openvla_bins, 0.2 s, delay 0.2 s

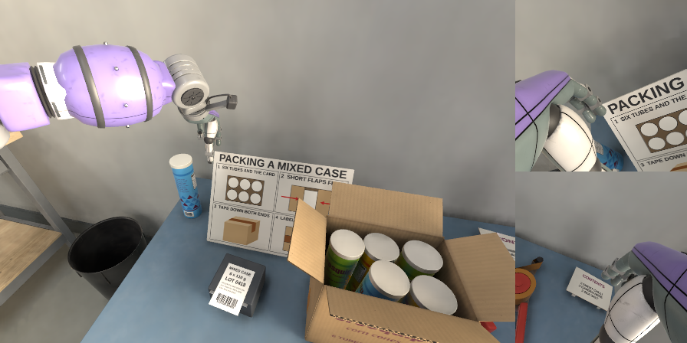R 583 96 331, 0 79 62, 50 -54 68, 96, tips 15 -12 123, 21 106 124, 4 106 125, -13 107 122. L -115 -58 622, -1 82 57, 1 57 -82, 70, tips 15 -4 124, 24 -90 126, 6 -89 125, -10 -40 66. Base. Head 20 38. Camera 682, 0 -79 -62

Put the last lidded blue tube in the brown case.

128 128 128 128 128 128 255 128 128 128 128 128 128 128 128 128 128 128 128 99 118 147 127 111 113 186 128 128 128 128 128 128 128 128 128 128 128 128 128 128 128 128 128
